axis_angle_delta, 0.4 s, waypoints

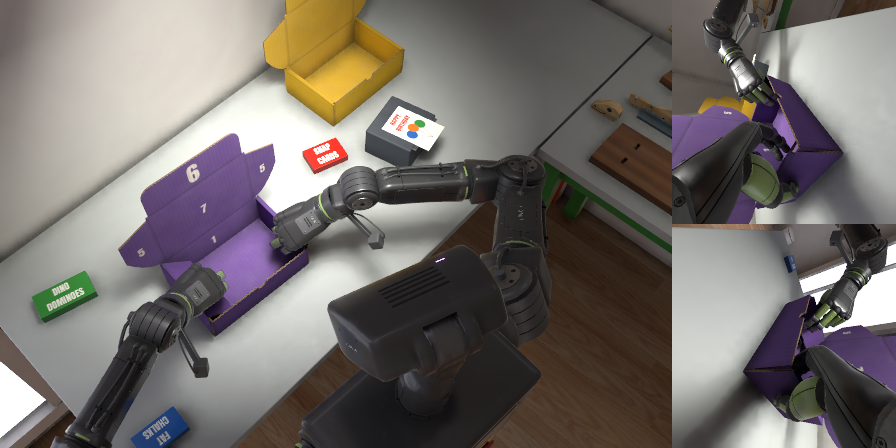R 474 -124 36, 52 3 -85, 0 100 3, 3, tips 13 34 125, 24 52 123, 6 53 123, -11 44 57, -22 42 51. L 477 85 57, 50 -3 -86, 0 100 -3, 38, tips 14 -20 124, 23 -75 125, 6 -70 124, -10 -41 61, -21 -40 55. Base. Camera -113 264 1234, 39 -35 -85, -66 -75 0

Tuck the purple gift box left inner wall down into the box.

right position: -0.1 0.0 -1.1; rotation: 0.70 0.70 0.15 1.6; gripper: 0.0; thumb: 0.7 4.1 -2.1; index: -0.4 -1.2 -0.5; middle: -0.1 -1.3 -0.8; ring: 0.0 -0.1 0.0; little: 0.0 0.0 0.1
left position: 0.0 0.0 -0.5; rotation: -0.93 0.38 0.01 0.9; gripper: 1.6; thumb: 0.4 -2.4 -0.6; index: -0.1 1.0 -0.1; middle: 0.0 0.6 -0.1; ring: -0.1 -0.1 -0.1; little: 0.0 0.0 -0.1
base: 0.0 0.0 0.0
